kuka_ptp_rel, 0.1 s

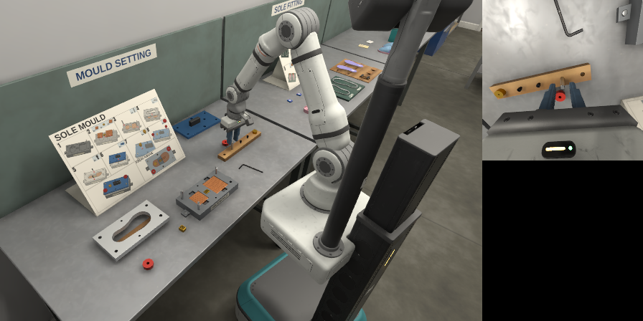R joints -4 29 120 1 28 -1, 519 31 69, 5 1 -100, -7 100 1, 27. Torso joints 478. Base. Camera -323 750 885, 56 -52 -64, -64 -77 6

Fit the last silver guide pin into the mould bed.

PTP_REL {A1 -0.01, A2 0.40, A3 0.03, A4 0.01, A5 -0.43, A6 0.00}
